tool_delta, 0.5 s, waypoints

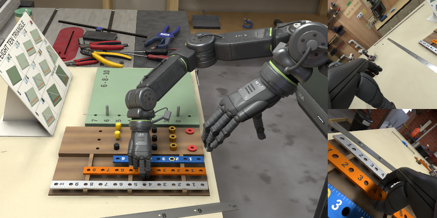R -28 803 919, 1 100 -2, 3 -2 -100, 23, tips 13 21 104, 20 57 105, 6 57 105, -8 34 54, -18 33 49. L 137 436 592, 0 100 0, 98 0 17, 81, tips 13 10 103, 18 -89 104, 3 -90 105, -11 -90 102, -24 -88 86. Base. Camera 829, 2 54 84, 100 -3 0

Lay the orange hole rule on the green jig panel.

R509462435501498524485t501518495i499490497m499491497r500500497l500500497 L500500500500500500500 B500500500
